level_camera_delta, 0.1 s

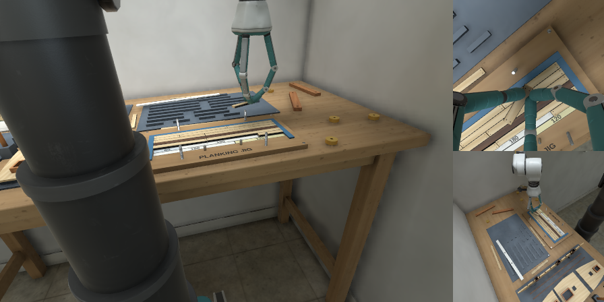R 49 168 556, -2 100 6, 56 6 -82, 3, tips 0 -11 199, 7 4 198, -1 4 198. Base. Camera 1070, -3 49 87, 100 6 0

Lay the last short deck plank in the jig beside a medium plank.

R437500457502519500499t500512496i488492495m512489493 B500500500
